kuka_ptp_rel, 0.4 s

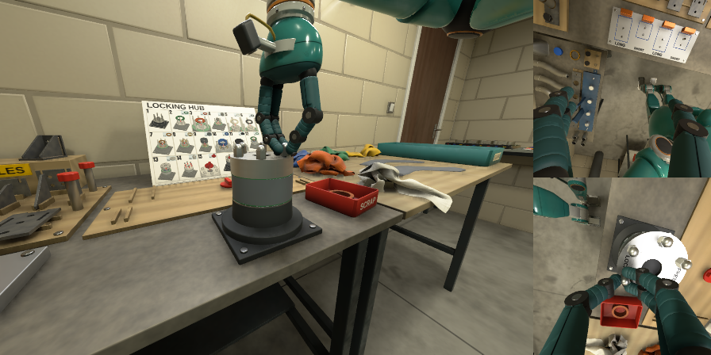R joints 95 90 -57 131 108 -93 59, 362 -257 999, 0 0 -100, 99 12 0, 1, tips 0 -9 146, 12 8 146, -12 10 146. L joints 27 135 19 85 -44 113 -72, 339 403 1263, 0 0 -100, 0 -100 0, 126, tips 0 75 145, 12 -74 147, -12 -74 147. Torso joints 435. Base. Head -40 15. Camera 175 -60 1020, 74 -62 -26, -64 -77 0

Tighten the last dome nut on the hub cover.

R: PTP_REL {A1 1.40, A2 -0.14, A3 -1.37, A4 0.17, A5 0.03, A6 0.47, A7 50.49}
R: GRIP(0.2)
L: PTP_REL {A1 0.11, A2 0.07, A3 0.03, A4 -0.04, A5 0.05, A6 0.07, A7 0.04}
